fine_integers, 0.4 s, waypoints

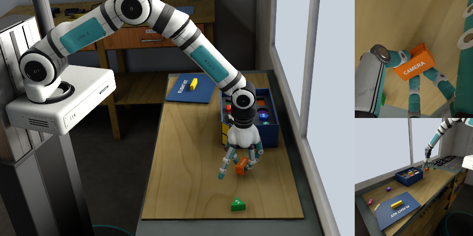R 645 155 863, 0 0 -100, 99 -15 0, 29, tips 0 -21 146, 100 -33 140, 13 19 146, -12 19 146, -99 -32 140. Base. Camera 927 -915 1708, -37 78 -52, 92 38 -8
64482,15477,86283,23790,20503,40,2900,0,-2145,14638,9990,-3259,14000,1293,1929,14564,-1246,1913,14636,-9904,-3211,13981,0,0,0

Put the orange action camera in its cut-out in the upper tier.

64100,19794,93603,23145,21016,132,1401,0,-734,13864,9946,-3258,13965,856,938,14125,-700,661,14036,-9049,-2950,14452,-1,9,-2
